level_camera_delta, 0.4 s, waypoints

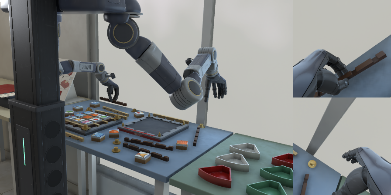R 314 318 1380, 0 100 0, 60 0 80, 96, tips 15 -12 123, 21 106 124, 4 106 125, -13 107 122, -28 104 102. L -199 445 1815, 0 100 0, -62 0 -78, 8, tips 15 -35 124, 24 -58 125, 6 -58 125, -10 -40 60, -21 -40 54. Base. Camera 491, 1 23 97, 100 -2 0

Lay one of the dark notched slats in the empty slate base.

R500499500500500500500 L551464443500499499492t501492498i500504499m500504498r500499496l500499497 B500500500
